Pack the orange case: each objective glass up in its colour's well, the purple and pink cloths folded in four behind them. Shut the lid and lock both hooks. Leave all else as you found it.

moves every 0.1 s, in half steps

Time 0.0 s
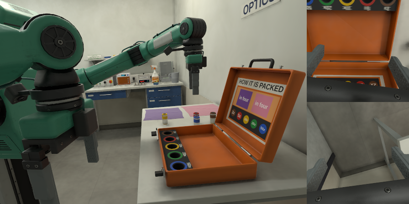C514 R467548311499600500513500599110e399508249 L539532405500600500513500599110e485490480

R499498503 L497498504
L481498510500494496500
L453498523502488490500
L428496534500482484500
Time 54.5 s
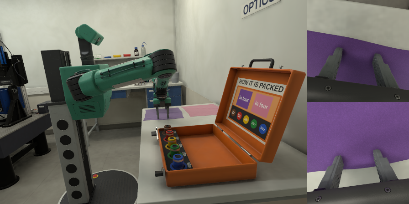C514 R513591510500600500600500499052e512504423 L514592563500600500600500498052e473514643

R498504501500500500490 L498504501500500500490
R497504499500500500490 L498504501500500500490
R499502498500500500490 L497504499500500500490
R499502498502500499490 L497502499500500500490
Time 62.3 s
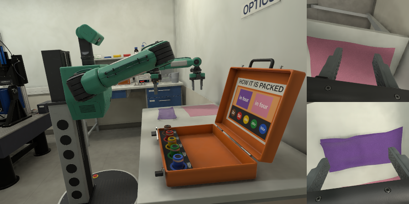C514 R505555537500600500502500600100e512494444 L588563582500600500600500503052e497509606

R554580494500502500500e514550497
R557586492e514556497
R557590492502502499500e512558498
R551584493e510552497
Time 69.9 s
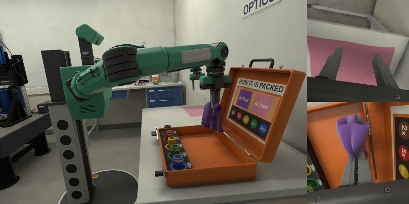C514 R563551415500600501600500502004e480502372 L588563582500600500600500503052e497509606

R501498488497502499500
hold
hold
hold
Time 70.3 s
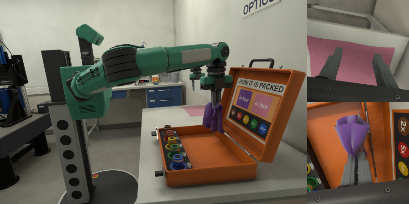C514 R563551415500600500600500502004e480503372 L588563582500600500600500503052e497509606

hold
R497496504
hold
R497496504
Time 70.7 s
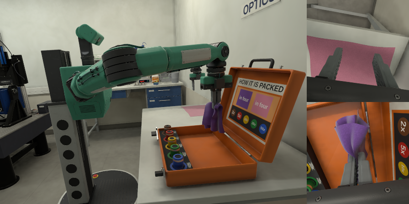C514 R563551415500600500600500502004e480503372 L588563582500600500600500503052e497509606

hold
hold
hold
hold
hold
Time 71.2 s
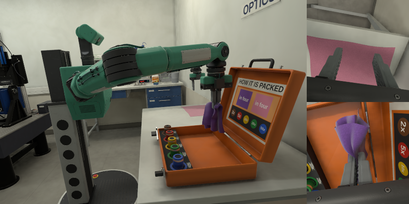C514 R563551415500600500600500502004e480503372 L588563582500600500600500503052e497509606

hold
hold
R497502504
R499528503
R502558504500498500500
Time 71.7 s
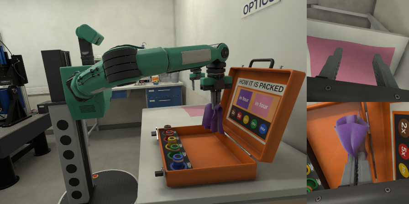C514 R563554415500600500600500502004e480503372 L588563582500600500600500503052e497509606

R497576504
R490580503502498499500
R471568502e488522486
R451558501
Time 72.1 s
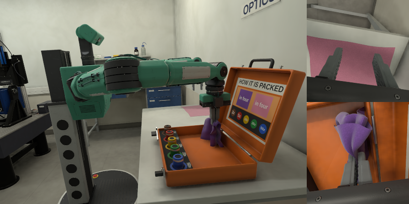C514 R561571415500600500600500504004e479509369 L588563582500600500600500503052e497509606

R442548502
R441548500
R444546501
R445540500
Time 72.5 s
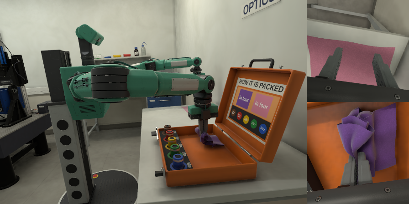C514 R549582415500600500600500503004e471514363 L588563582500600500600500503052e497509606

R451534501
R457528500500500500527
R471514502
R487500500500500500538
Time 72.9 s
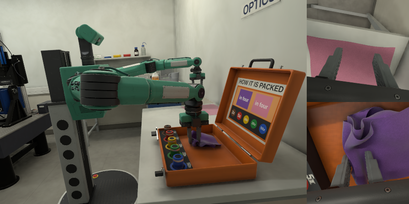C514 R540588415501600500600499503031e466517360 L588563582500600500600500503052e497509606

R492494502
R492492502
R485486501
R479478500
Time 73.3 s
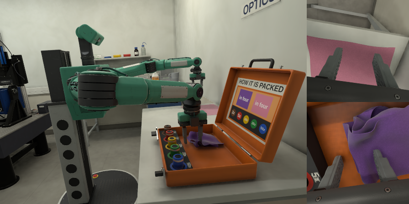C514 R539587415500600500600500504052e464517359 L588563582500600500600500503052e497509606

R480464497e488488495
R485452492500500500464
R491448487
R498454479
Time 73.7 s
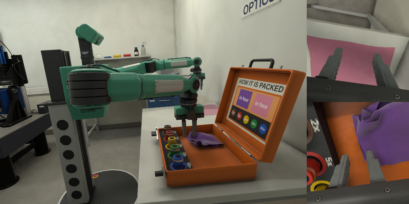C514 R535578413501600500600499504018e460515357 L588563582500600500600500503052e497509606

R508476473
R514504470
R508530482
R502544495
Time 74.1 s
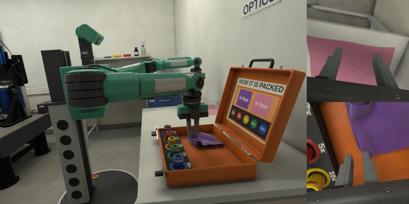C514 R538578407500600501600500504016e459515356 L588563582500600500600500503052e497509606

R498548501
R498540501
R498510501
R496482502
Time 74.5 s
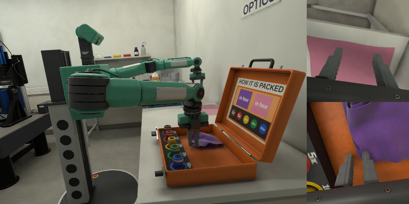C514 R538586407500600500600500504016e460517356 L588563582500600500600500503052e497509606

R499468503
R499470503
R498482501
hold
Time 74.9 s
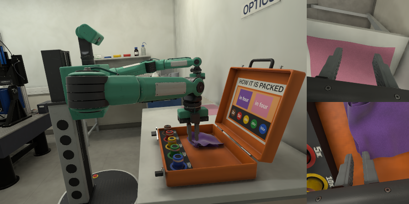C514 R538581407500600500600500504016e459516356 L588563582500600500600500503052e497509606

R498496501
hold
R496492502500500500536e507488505
R499464503e507484505
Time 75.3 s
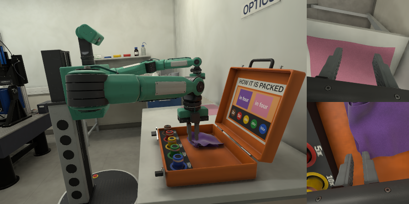C514 R538580407500600500600500504026e459515356 L588563582500600500600500503052e497509606

R500434509
R509430538
R521444570498500501500
R535462590
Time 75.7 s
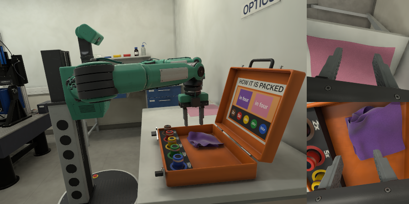C514 R541566417500600500600500504052e465511359 L588563582500600500600500503052e497509606

R540474596e579466555
R541482598
R541484598
R542488600
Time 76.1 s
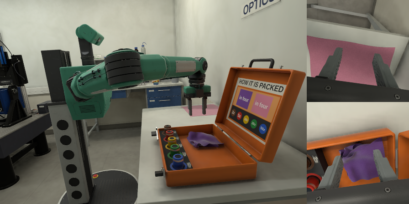C514 R550563438500600499600500504052e481505372 L588563582500600500600500503052e497509606

R544490599
R545492601
R545492596e566484585
R545494596
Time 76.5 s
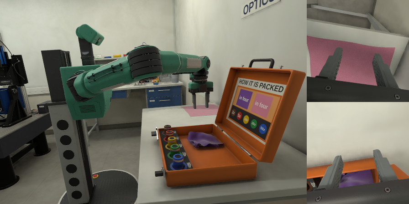C514 R560562459499600499600501504052e495502389 L588563582500600500600500503052e497509606

R545494596
R545496598
R547496597
R546498595
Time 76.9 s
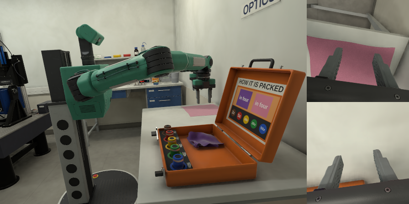C514 R569561478499600499600501503052e507501409 L588563582500600500600500503052e497509606

R547498593
R548498594
R548500594
R548500594
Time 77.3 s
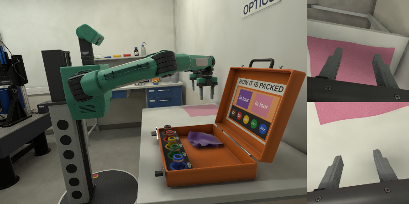C514 R581561502499600500600501504052e514504433 L588563582500600500600500503052e497509606

R546500591499502498500
R541500578
R531500558
R516500530
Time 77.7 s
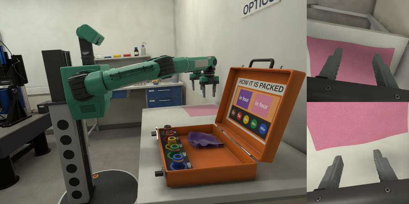C514 R589562518499600499600501503052e515509459 L588563582500600500600500503052e497509606

hold
R499498494
hold
R496502497 L497502495
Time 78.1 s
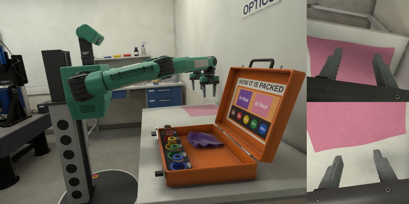C514 R589562518500600499600501503052e515509461 L588563582500600500600500503052e497509606

R496526497502498499500 L492526481500498500500
R495554496502496499500 L489550463
R494578494500496500500 L487572450500496500500
R493584495502496499500 L487578446500496500500
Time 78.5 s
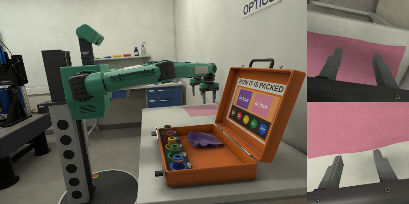C514 R589575517500600500600500505052e516514459 L586575574500600500600500505052e498513606

R493574495502496499500 L488574456e508538482
R495558496 L491564471500498500500e508528480
R496548500 L495554487
R496542500 L495546496
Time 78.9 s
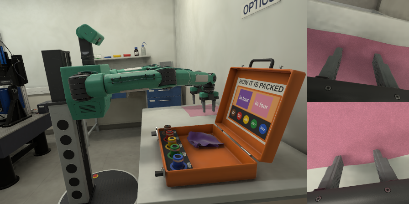C514 R589588517500600501600500506052e516521458 L585589569500600500600500506052e499519604

R497524499 L496528497
R497506499
hold
hold
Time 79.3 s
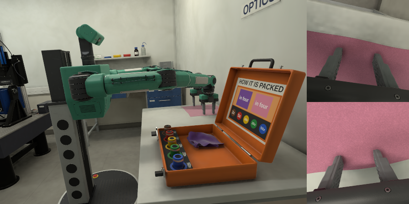C514 R589590517500600501600500506052e516523458 L585591569500600500600500506052e499522604

hold
hold
R496498497
R495498496
R497498495
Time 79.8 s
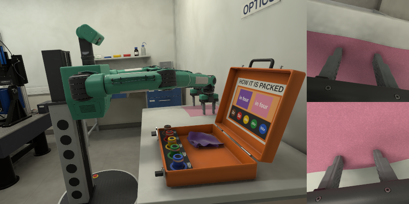C514 R589590517500600501600500506052e516523457 L585591569500600500600500506052e499522604

hold
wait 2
R497500499 L497500499
R497502499 L497502499
R497504499 L497504499
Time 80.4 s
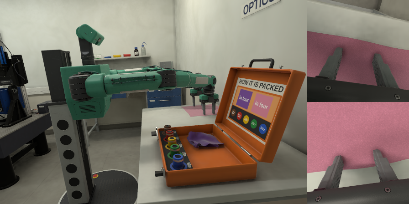C514 R589591517500600501600500506052e516523458 L585592569500600500600500506052e499522604

R497506499 L497504499
L499506498
L499506498
hold
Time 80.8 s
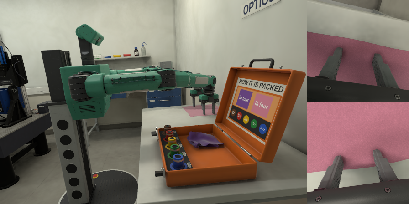C514 R589591517500600500600500506052e516524458 L585592569500600500600500506052e499523603

hold
R496506500499500498490 L498506501500500500490
R496504502499500498490 L498506501500500500490
R499504498502500499490 L498506501500500500490
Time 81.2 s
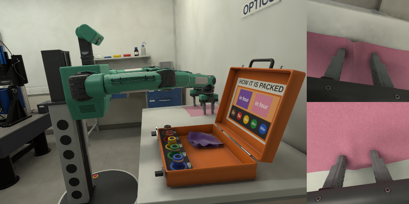C514 R588591517500600500600500507042e516524458 L585592569500600500600500506042e499523603

R499504498502500499490 L497506499500500500490
R499504498500500500490 L497506499500500500490
R498504501500500500490 L498504501500500500490
R498502501499500498490 L498504501500500500490
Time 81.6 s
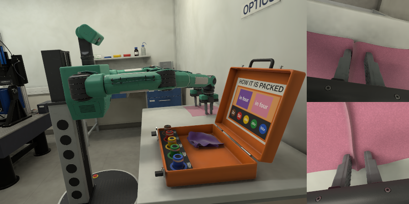C514 R588591517499600500600500507022e516524458 L585592569500600500600500506023e499523603

R499502498501500497490 L498504501500500500490
R499502498502500499493 L496504500500500500491
R499502498500500500494 L497504499500500500493
L498504501
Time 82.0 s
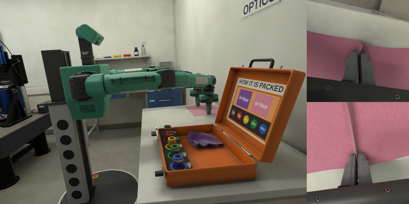C514 R589591517500600501600500507003e516524458 L585592569500600500600500506004e499523603

R497502499500500500495
L498502501
L497502499500500500495
hold
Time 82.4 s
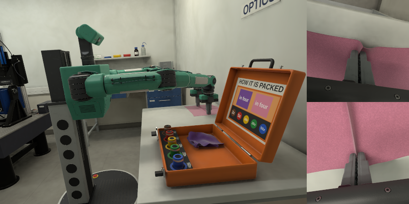C514 R589591517500600500600500507002e516524458 L585592569500600500600500506002e499523603

hold
R497470499 L497470499
R499436498 L498436501499500498500
R499412498 L498412501
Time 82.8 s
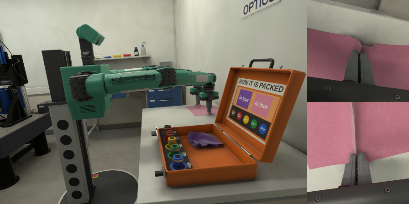C514 R589585517500600500600500507002e516520457 L586587569500600500600500506002e499520605

R497408499 L497408499e501458488
R504404498 L502404499e504458478
R508406498 L506404499e505460470
R495438498 L495440498
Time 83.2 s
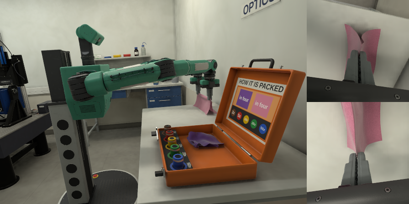C514 R590564517500600500600500507002e515511460 L587566569501600500600500506002e498510603

R477486499 L478486498
R463524495 L462524497
R451546497 L452544496
R444552496 L446552497
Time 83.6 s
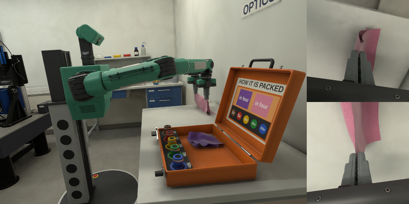C514 R583567517500600500600500507002e516510451 L580569569501600500600499506002e495510611

R442548497 L444550496
R441548495 L441550495e484514538
R442548497 L441548495
R445546495 L444546498
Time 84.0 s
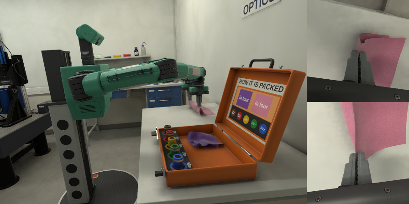C514 R571578516501600500600499507002e516512441 L568580568501600500600499506002e491512621

R446544497 L446544497
R447538499 L448540496
R448534496 L448536496
R451526497e498504483 L452526496
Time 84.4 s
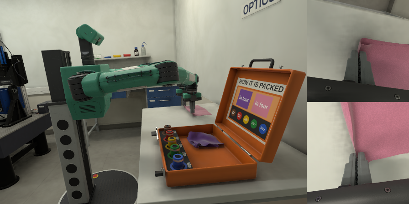C514 R560587515500600500600500507002e516515434 L557589567501600500600499506002e487516628

R457518496 L458516498
R474506498 L474506498
L490502498
hold
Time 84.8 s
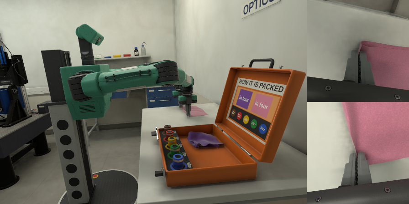C514 R555590515500600500600500506002e515514432 L551592567501600500600499506002e485517630

hold
R497498499 L497498499
hold
R495496498502500499513 L495496498500498500513
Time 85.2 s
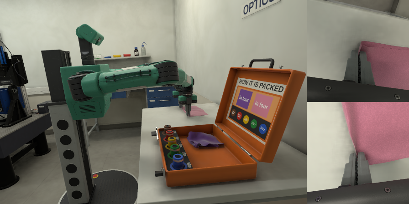C514 R555590515500600500600500506002e515514432 L551592567501600500600499506002e485517630

R487496498 L488496499e503494496
R480490497500500500520 L481490499500500500520
R476480497 L474480498
R475462500500500500504 L474462498500500500504
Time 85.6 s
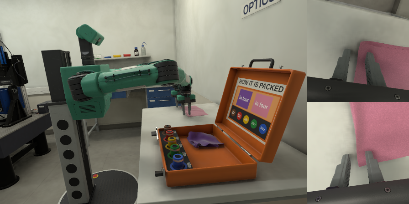C514 R551588514500600500600500506026e515513430 L548590567501600500600499507026e483515632

R480442501 L478442496
R488432507500488500540 L468428499501500502522
R493438517501468502540 L447424503e474462523
R498446526500450500540 L429428506500502500500e466462530
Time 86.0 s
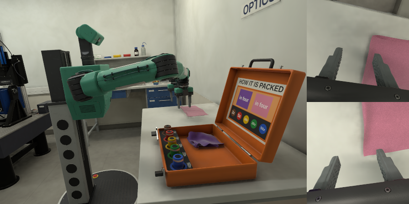C514 R549575516500600500598500518070e514507430 L540576567500600500600500507052e479508636

R500454534500440500530 L420434507e460470535
R501458536500436500500 L413438508501502502500e458474536
R504460537499436498500 L411438507e457476534
R503460535499436498500 L412440506e457474530
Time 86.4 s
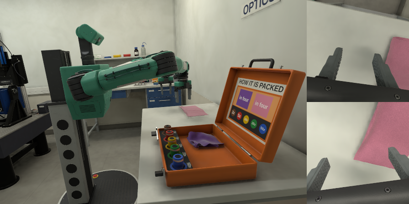C514 R549566524500600500580500560100e515504437 L522562568501600500600499505052e469501644

R501460536500436500500 L413440508499502503500
R504458537500434500500 L420442507
R502460538500434500500 L434452503
R501460536499434498500 L455468501
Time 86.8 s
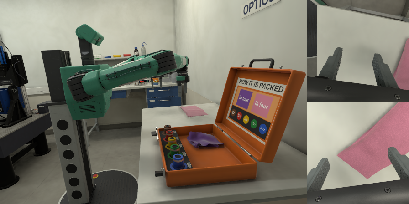C514 R550557532500600500542500591100e515503445 L506551570500600500600500504052e459497650

R503460535499436498500 L479486500
R503464530500442500500
R502470526500452500500
R500480516500468500500
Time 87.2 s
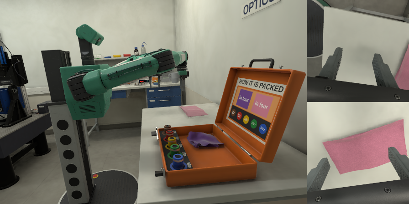C514 R550550539499600500500500600100e514501453 L504549570500600500600500505052e458497651

R498490505502486499500
hold
R498498496
hold
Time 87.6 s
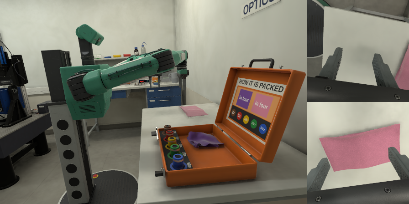C514 R550549540500600501494499600100e514501454 L504549570500600500600500504052e458497651

hold
hold
L498498496
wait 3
R510528497
R524558498
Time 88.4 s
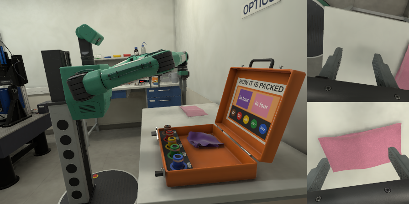C514 R552553540500600501494499600100e514502454 L504549570500600500600500504052e458497651

R531582499
R536590499499498498500
R536594499
R533590498499500498500
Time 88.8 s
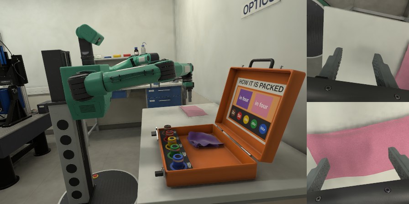C514 R559570541500600500493500600100e516513458 L504549570500600500600500504052e458497651

R526582498
R515566499e500534516
R505554497
R501546497
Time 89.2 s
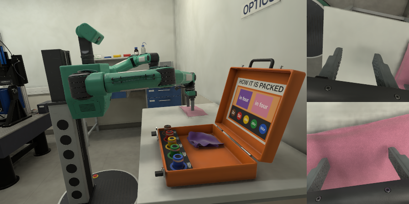C514 R563588541500600500494500600100e516521461 L504549570500600500600500504052e459496651

R499528498
R499506498
hold
hold
hold
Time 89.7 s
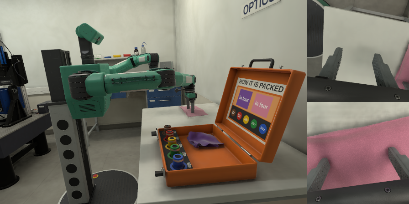C514 R564590541500600500494500600100e516523461 L504549570500600500600500504052e459496651

R499502498
R499504498
R497506499
R496506497
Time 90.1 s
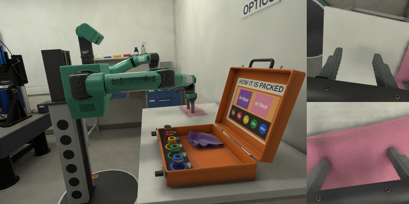C514 R564591541500600500494500600100e516523461 L504549570500600500600500504052e459496651

R496508497
hold
hold
R496508497500500500490
R495508498500500500490
